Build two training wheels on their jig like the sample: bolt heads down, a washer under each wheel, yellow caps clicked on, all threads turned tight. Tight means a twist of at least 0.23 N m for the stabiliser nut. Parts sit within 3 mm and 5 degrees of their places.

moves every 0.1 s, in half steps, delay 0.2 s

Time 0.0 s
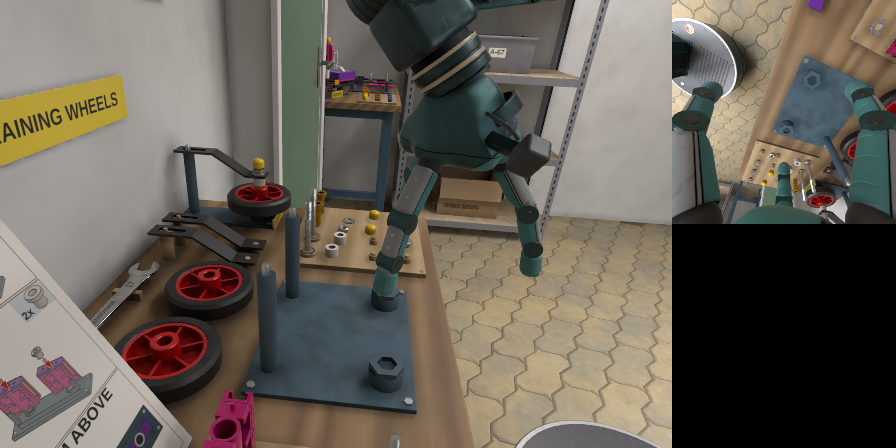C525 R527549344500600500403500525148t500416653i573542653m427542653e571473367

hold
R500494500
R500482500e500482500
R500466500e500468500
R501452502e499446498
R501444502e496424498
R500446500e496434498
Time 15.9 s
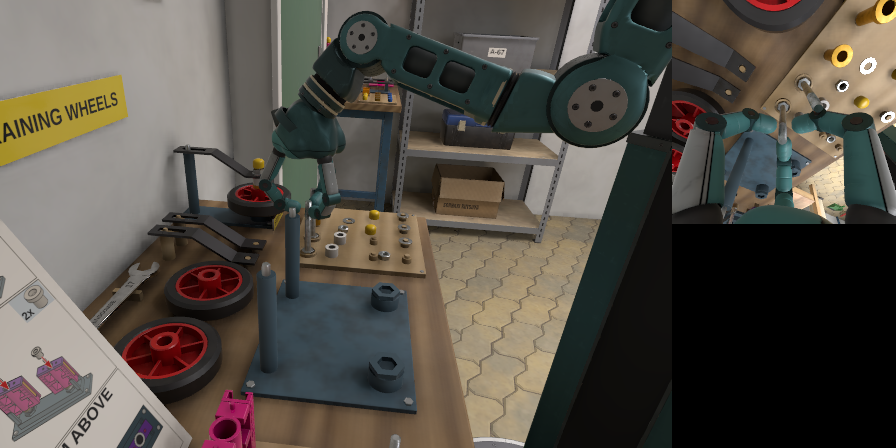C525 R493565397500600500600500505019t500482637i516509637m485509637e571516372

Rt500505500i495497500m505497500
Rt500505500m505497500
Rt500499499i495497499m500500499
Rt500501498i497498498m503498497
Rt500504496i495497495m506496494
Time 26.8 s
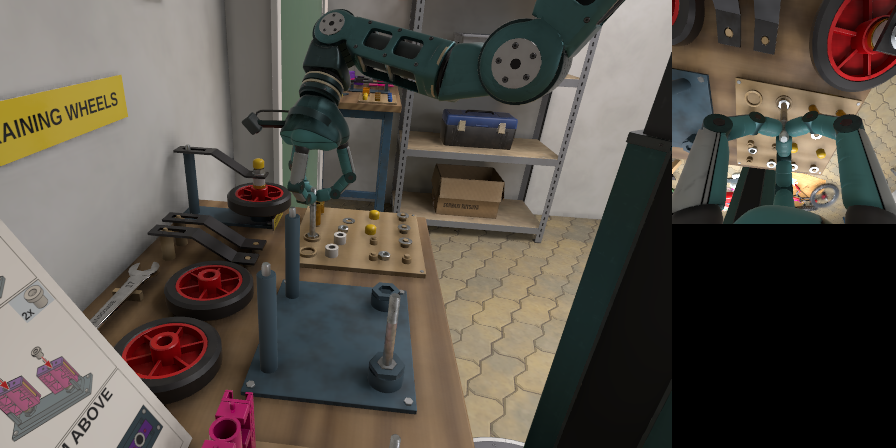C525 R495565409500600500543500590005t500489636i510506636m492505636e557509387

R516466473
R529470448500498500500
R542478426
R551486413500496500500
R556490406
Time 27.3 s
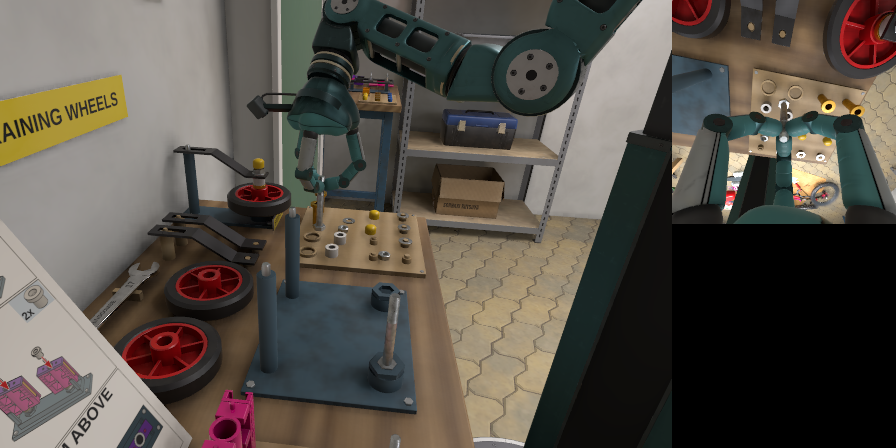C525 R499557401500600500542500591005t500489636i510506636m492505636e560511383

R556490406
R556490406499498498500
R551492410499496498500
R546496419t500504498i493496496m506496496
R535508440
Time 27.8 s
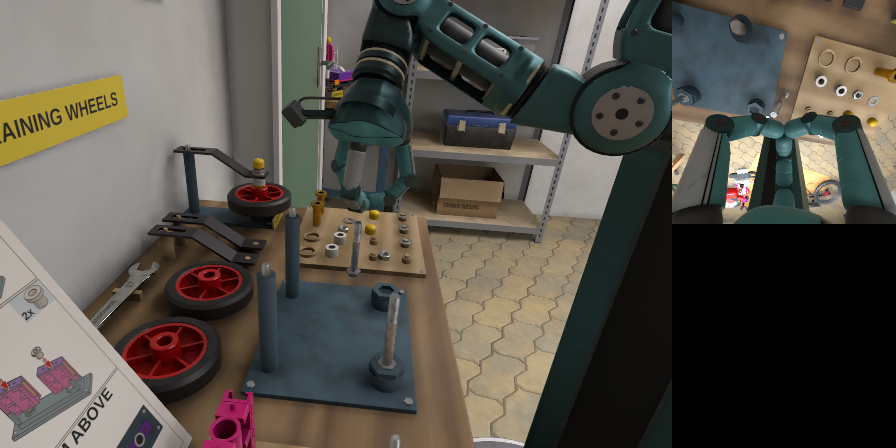C525 R514554377500600501540500592001t500491635i508505635m493504635e576518370

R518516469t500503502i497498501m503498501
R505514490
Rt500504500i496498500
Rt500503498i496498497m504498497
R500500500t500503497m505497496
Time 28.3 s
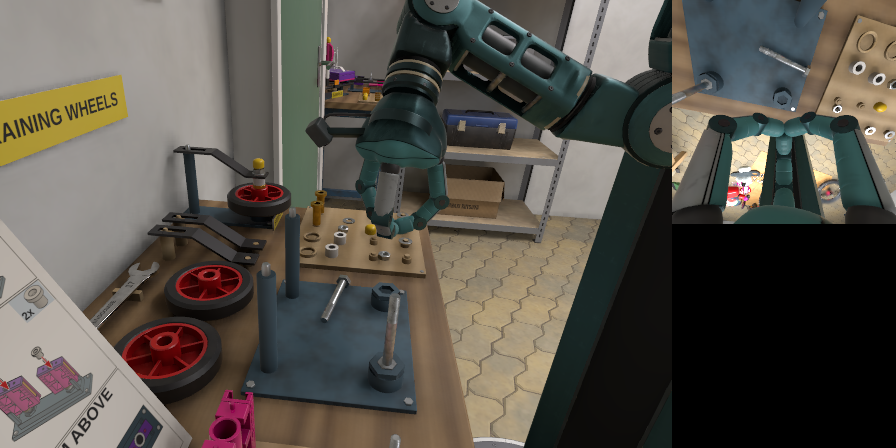C525 R520556367500600500539500592000t500492638i508504638m493504638e586519365

R495506494501490502500t500501498i498499497m502499497
R488516486501476502500t500494498i504502498m496502498
R483524483501466502500t500488500i509505499m490506499
R478524484501464502500t500488501i510506500m489507500
R478524484501464502500t500492501
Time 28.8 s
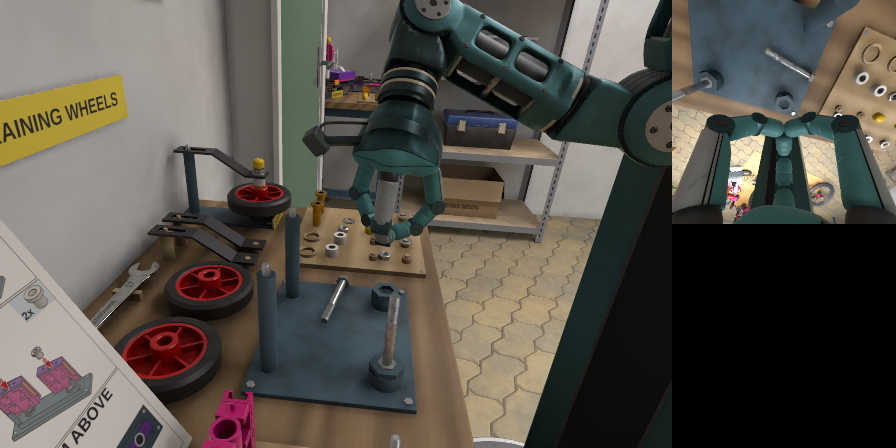C525 R518559365499600501529499596004t500489636i509505636m492505636e585519365

R481524485501464502500
R482526486500462503500t500499499i502501500
R482526486500464503500
R481528487501464502500
R479528492503464503500
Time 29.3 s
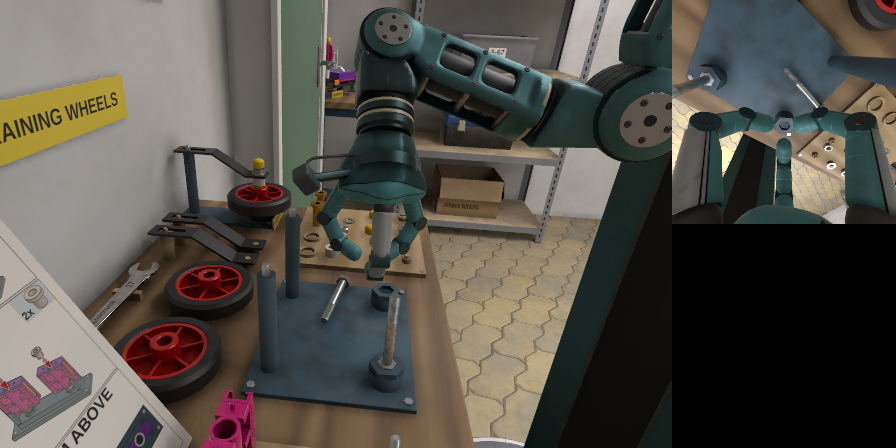C525 R513565361497600501496499600025t500479637i518510636m482511637e578518366

R478526496501468502500
R476520497501476502500
R473514500501486502500
R470510502
R476506503
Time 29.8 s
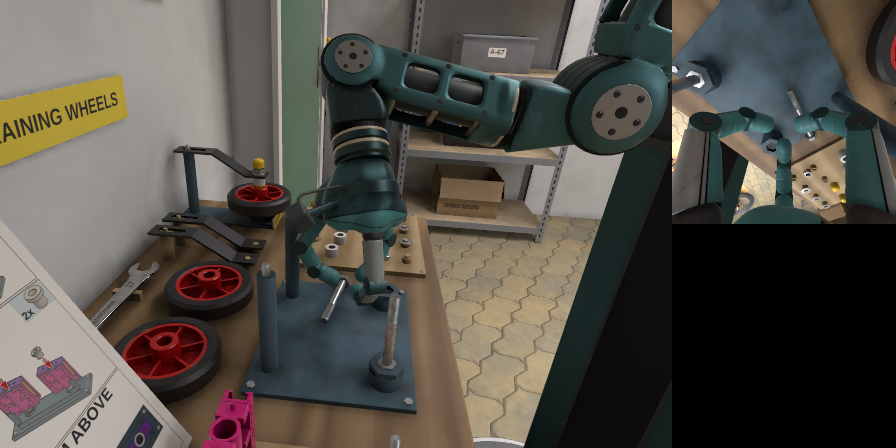C525 R507572359495600502469497595026t500479636i518511636m482511637e570517366

hold
hold
hold
hold
hold
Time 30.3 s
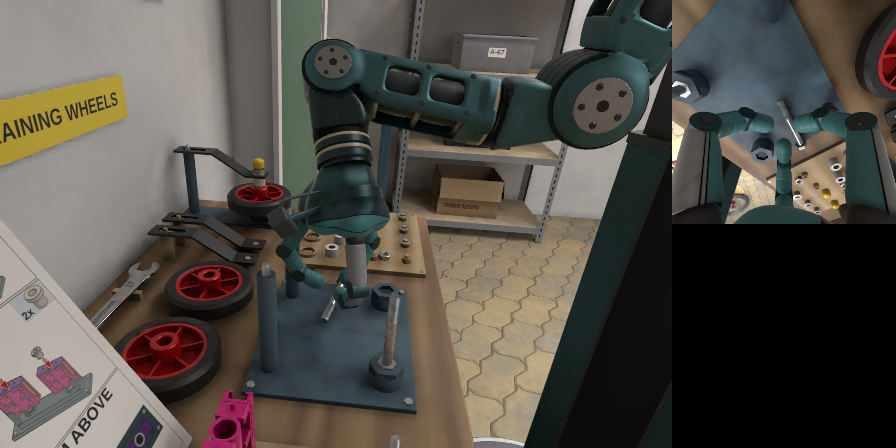C525 R503573360495600502469497595026t500479636i518511636m482511637e566515367

hold
R500512500
R500522500
R500528500
R500528500
R500526500
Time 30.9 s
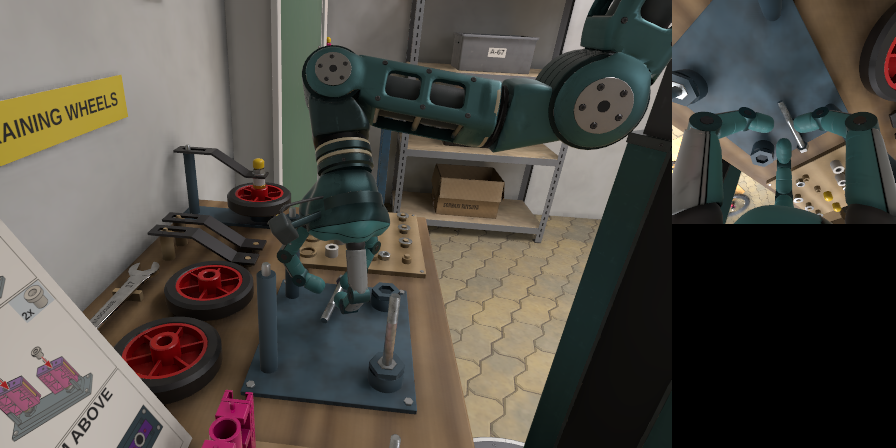C525 R503575360495600502469497595026t500479636i518511636m482511637e566515367

R500520500
R500512500
hold
hold
hold
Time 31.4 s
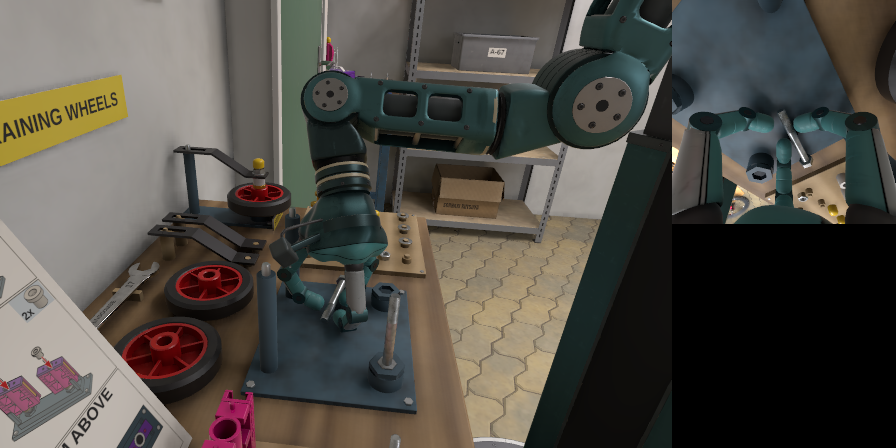C525 R503581360495600502469497595026t500479636i518511636m482511637e566515367

Rt500505500i496498500m505497500
hold
Rt500505500i496498500
Rt500504500i496498500m505497500
Rt500504500i496498500m505497500
Rt500504500i496498500
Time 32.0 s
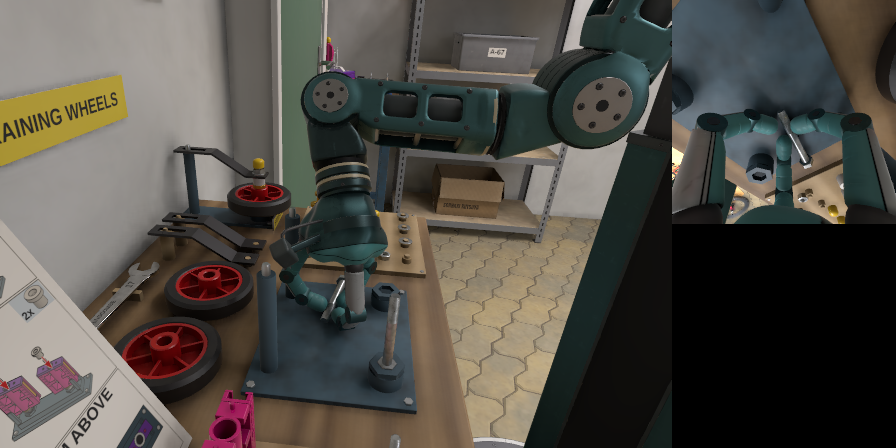C525 R503581360495600502469497595016t500484636i515508636m486508637e566515367

Rt500504500i500500499m505497499
Rt500504500i500500499m506497499
Rt500499500m506497498
Rm506497499
Rt500501499i496498498m503498497
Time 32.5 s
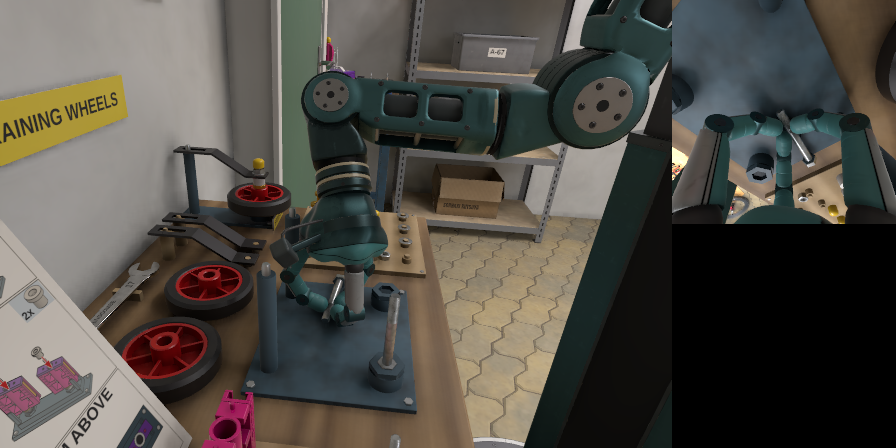C525 R503581360495600502469497595008t500490637i515509637m491505638e566515367

Rt500503499
hold
hold
hold
hold
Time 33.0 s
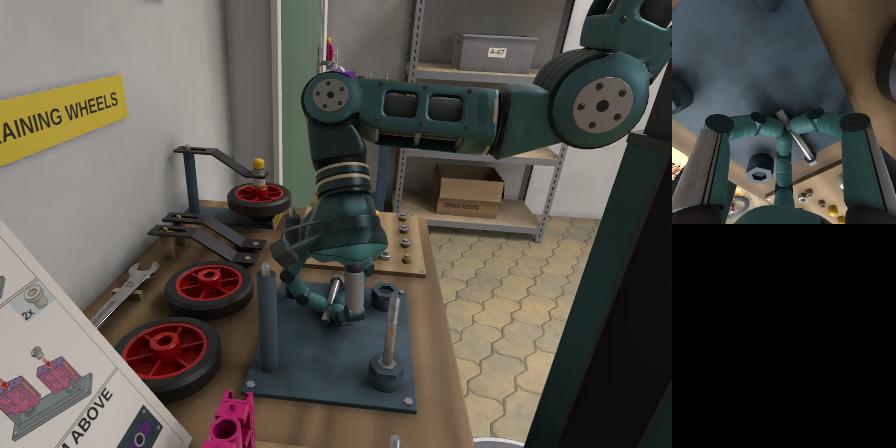C525 R503581360495600502469497595008t500490636i515509637m492505637e566515367

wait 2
R500494497500502500500
R503488495498506501500
R506486492500514503500
R508486491503522503500
R508488488503526503500
R509490486501524504500
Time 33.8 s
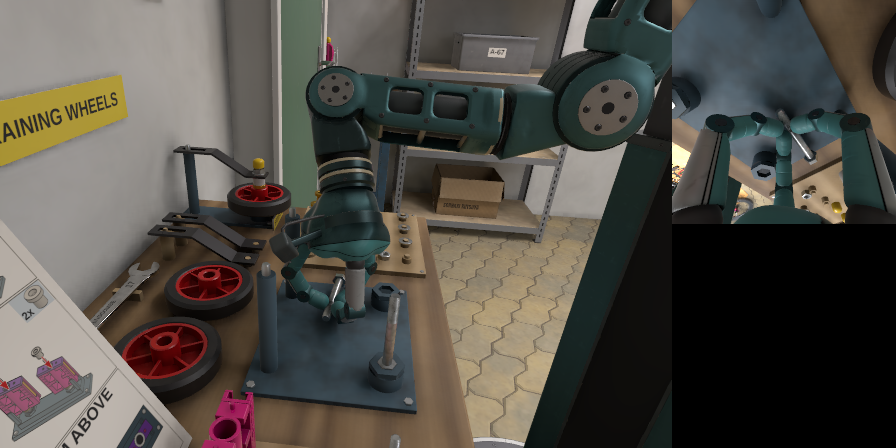C525 R504579359494600502473497596007t500490636i515509637m492505637e568516366

R505494490500516503500
hold
hold
hold
hold
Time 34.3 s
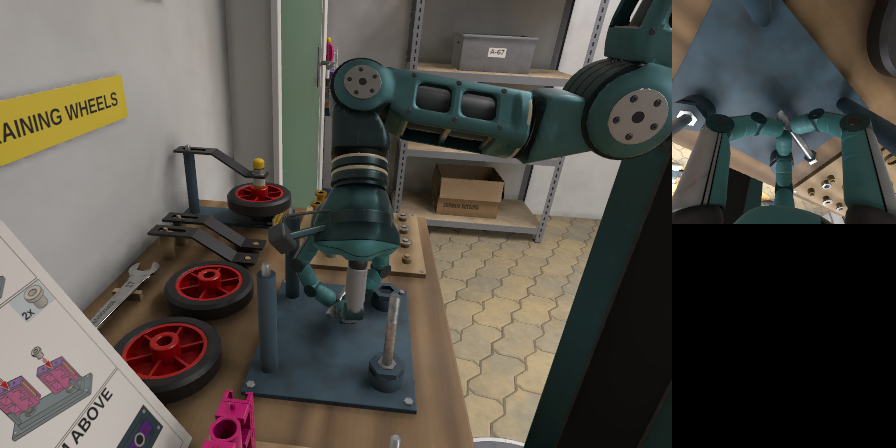C525 R505577356493600504490495599007t500490636i515509637m492505637e573517365

Ri497498498m502499498
hold
Rt500499500
Rm501499498
hold
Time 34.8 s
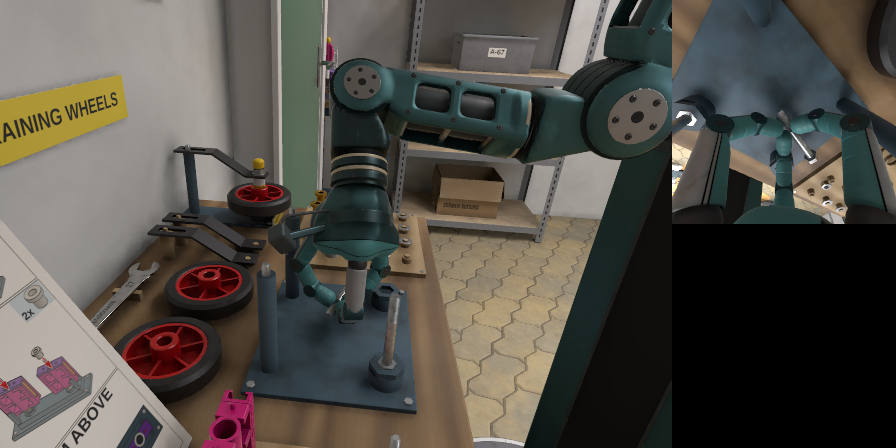C525 R505577356493600504489495599007t500490636i515509637m492505637e573517365

Ri498499499
hold
hold
Rm501499499
hold
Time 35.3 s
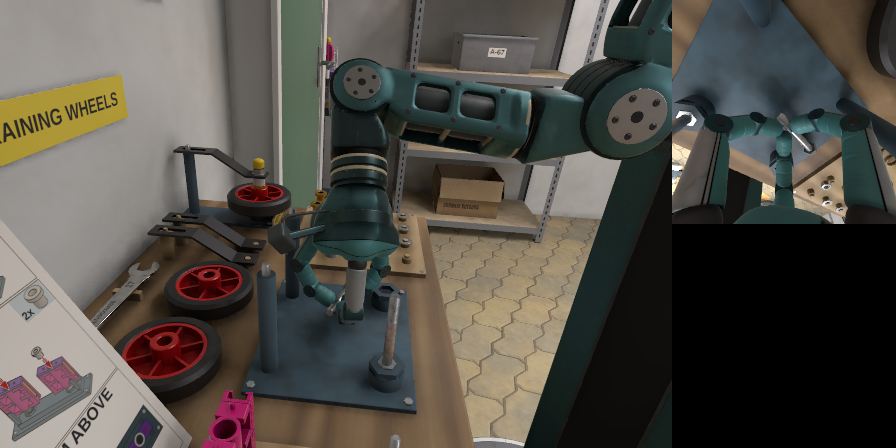C525 R505577356493600504489495599008t500489636i515509637m492505637e573517365

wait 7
R501496502
R501492504
R501492504
R503492503
R503492503
R502490506
R502492506
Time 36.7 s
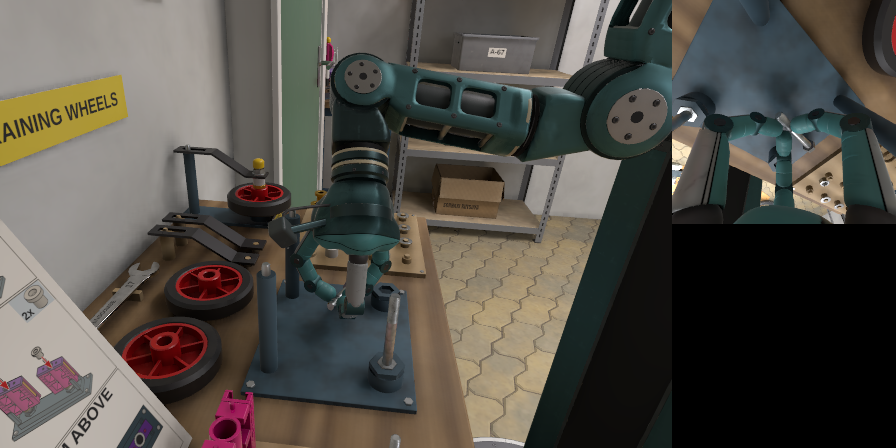C525 R505576357492600504489495599008t500489636i515509637m492505637e574517365

R501492504
R501494504t500504500i496498500m504498500
hold
Rt500504500i496498500
Rt500501500i498499500m498501500
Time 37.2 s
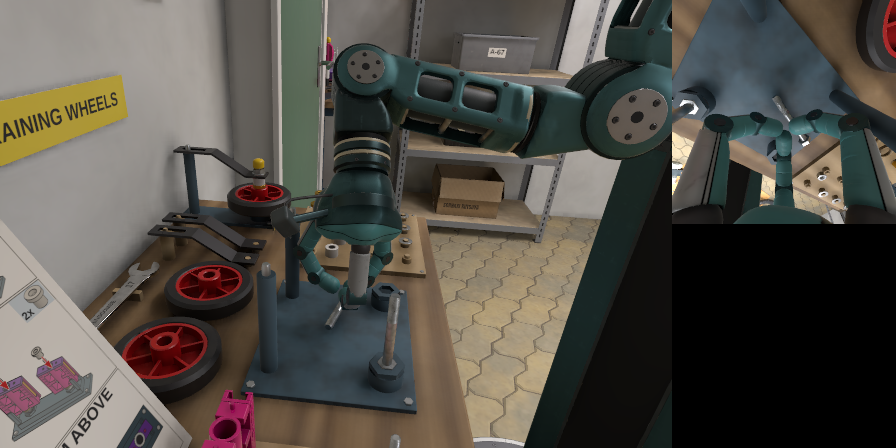C525 R506574358493600504489495599005t500490636i513507636m493504636e574517365

R503500495500508500500t500493499i504502500m492505499
R506498489499518498500t500487500i509505500m488507499
R509498486499528498500t500489500
R508498488497532500500
R505500490496534498500
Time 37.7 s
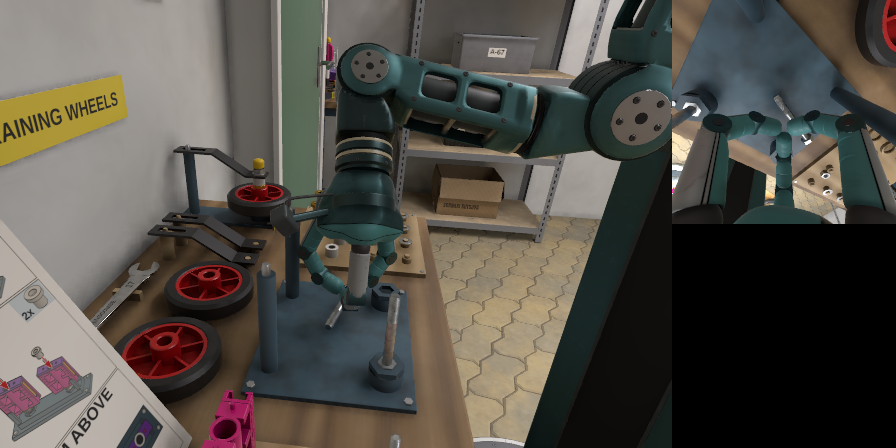C525 R507573358493600504495496600012t500485637i513507636m488507636e575518365

R501498492496536498500
R496500495497536497500
R494502500499536498500
R491502505497536500500
R491500505497536500500
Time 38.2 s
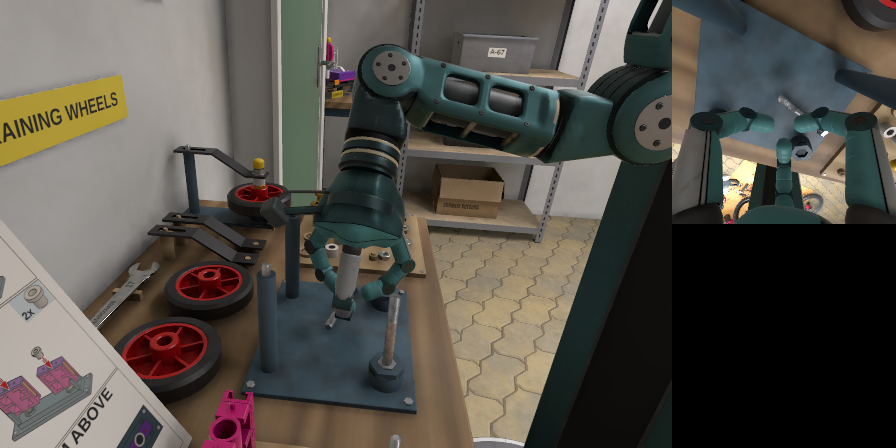C525 R508573355496600503526498597025t500479637i518511637m482510637e580518364

R491500508499536498500
R492502507499534498500
R492502507496534498500
R491502505496536498500
R489502509499532498500
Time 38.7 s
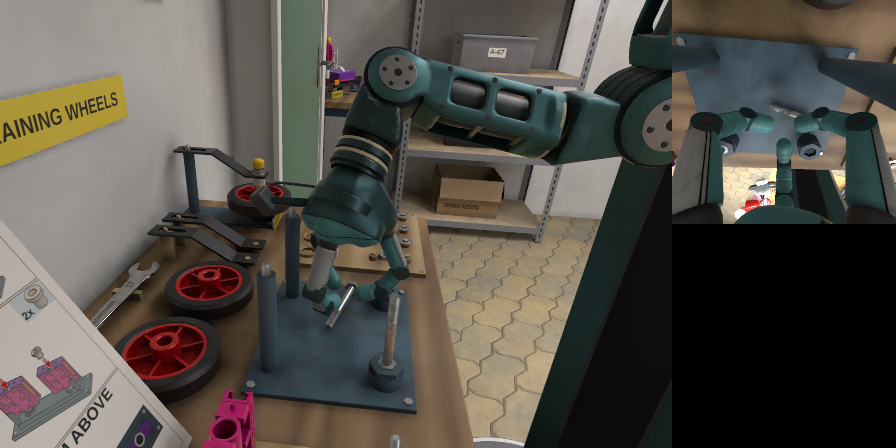C525 R505573357498600502555499583025t500479637i518511637m482510637e582519364

R489502509499526498500
R491502508500516500500
hold
hold
hold
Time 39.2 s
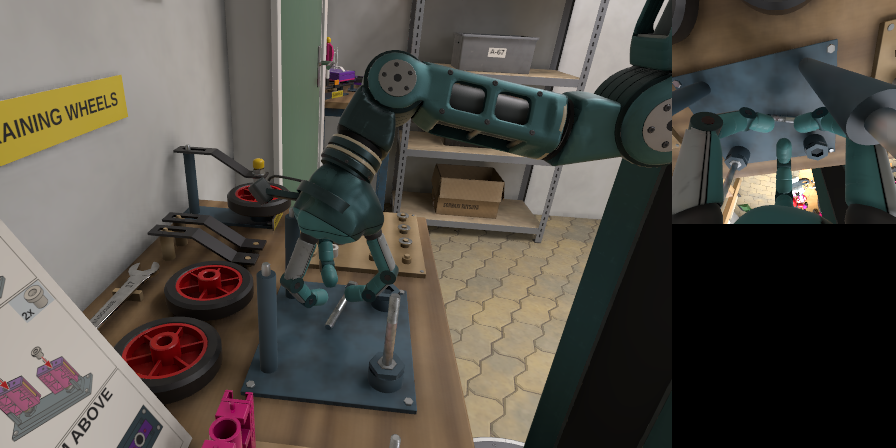C525 R503574359500600500575500567025t500479637i518511637m482510637e582519364

R500508500
R500518500
R500524500
R500524500
R500522500
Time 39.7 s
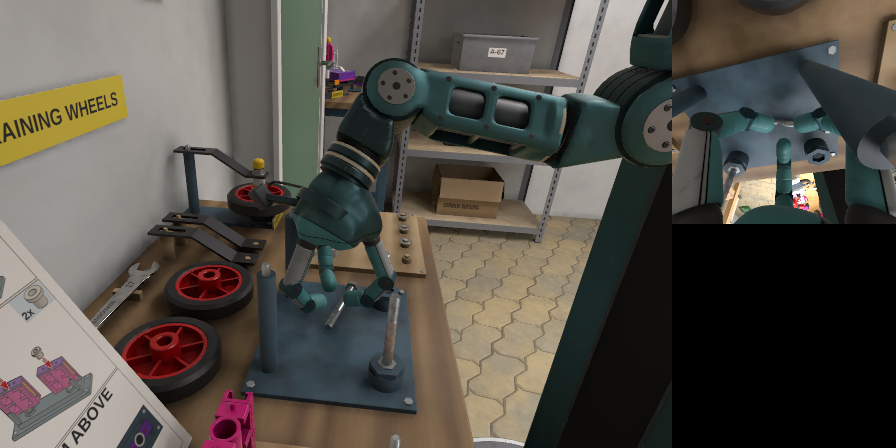C525 R503576359500600500575500566025t500479637i518511637m482510637e582519364

R500518500
R500510500
hold
hold
Rt500504500i498499500m503499500
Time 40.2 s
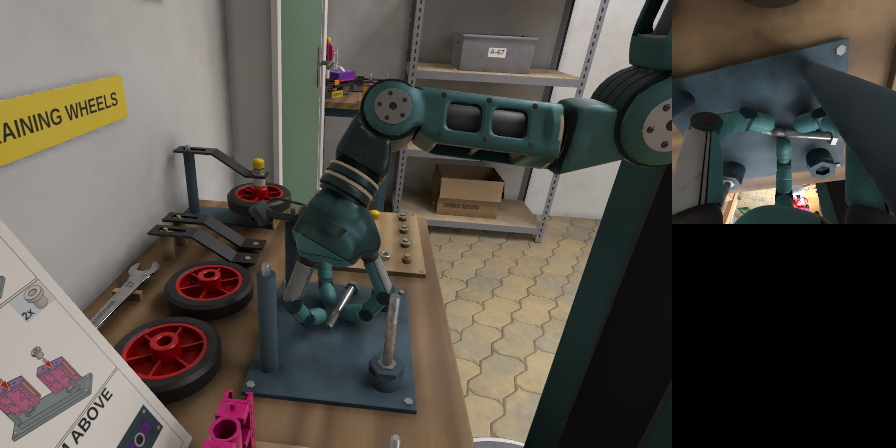C525 R503581359500600500575500567025t500479637i518511637m482510637e581519364

Rt500506500i496497500m504497500
hold
Rt500505500i496497500m505497500
Rt500504500i496497500m505497500
Rt500504500i496497500m502499500
Rt500505499i495497500m500500499
Rt500506499i500500499
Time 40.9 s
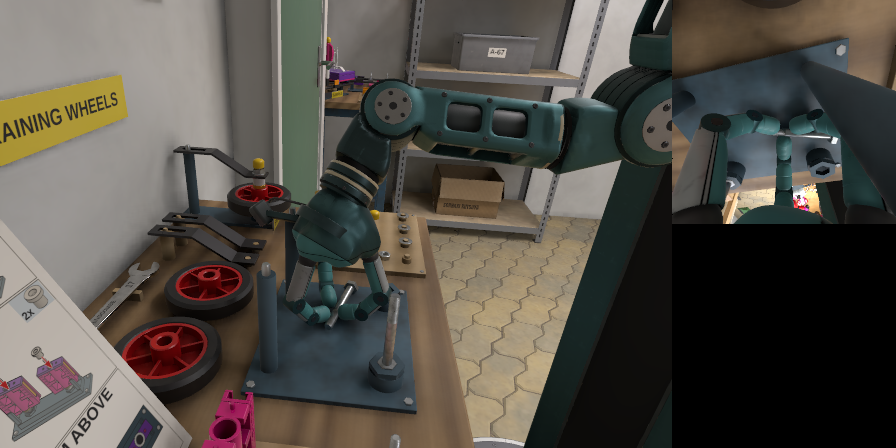C525 R503581359500600500575500567014t500486637i514508637m486508637e582519364

Rt500506499
Rt500506499
Rt500501498i498499499m503498498
Rt500503497i494497498m506497497
Rt500503496i493496497m507496496
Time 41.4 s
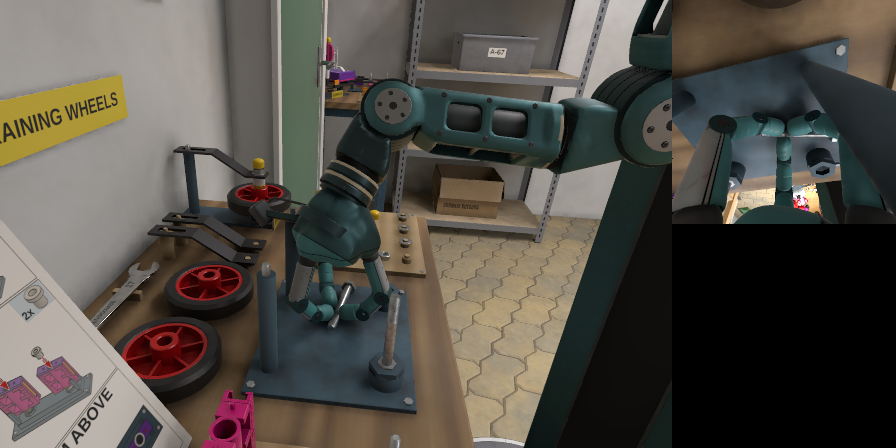C525 R503581359500600500575500567009t500492638i512507636m485509637e582519364

Ri495497497
Ri497498498
hold
hold
R504486499
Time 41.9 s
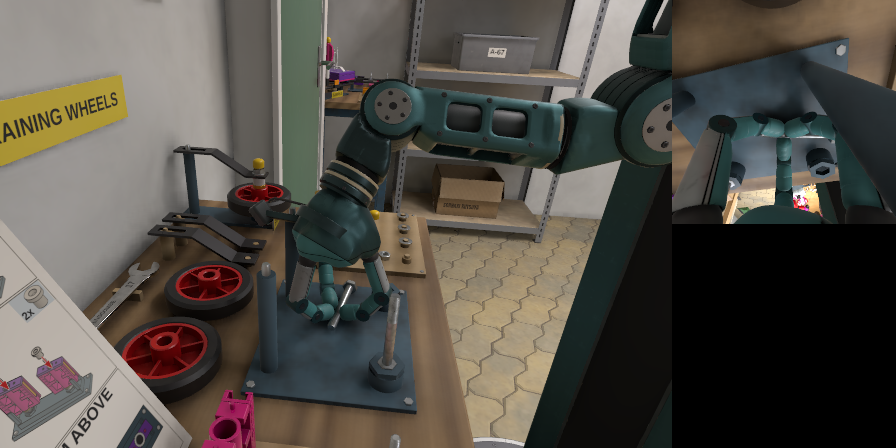C525 R503581359500600500575500567007t500492637i508505635m485509637e582519364

R507470499
R511458498497502503500
R513456499491504508500
R511464501483508514500
R510476502477512520500t500503498i498499498m506495495
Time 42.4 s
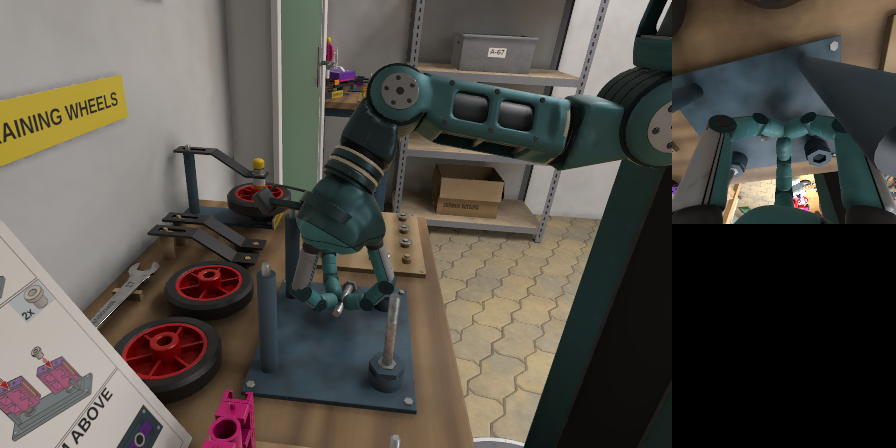C525 R504576358499600500575501566006t500491637i507504635m485509637e584519364

R510484502474514522500
R510484502476512524500
R508484503476512524500
R508484503474514522500
R508486503474514522500
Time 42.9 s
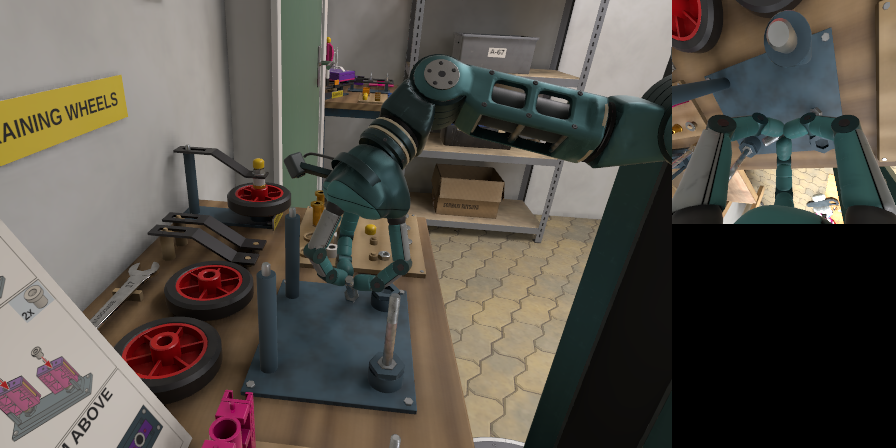C525 R506569358481596481578526556006t500491637i507504634m485508637e595519362

R510486505476514524500
R511486504474514525500m506495495
R511486504474514525500m506495495
R511486504476514524500m506495495
R510488505474512522500m506495495
